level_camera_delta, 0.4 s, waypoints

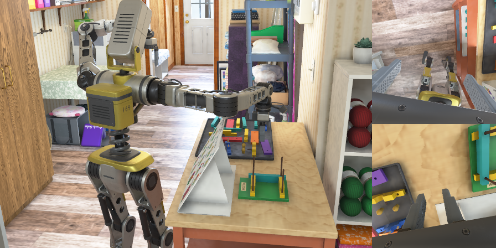R 311 644 1618, 0 100 0, -17 0 -99, 30. L -212 393 2070, 0 100 0, 86 0 -52, 110. Base. Camera 797, -1 34 94, 100 3 0

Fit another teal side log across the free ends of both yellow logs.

R481514647500499500500 L500500500 B500500500
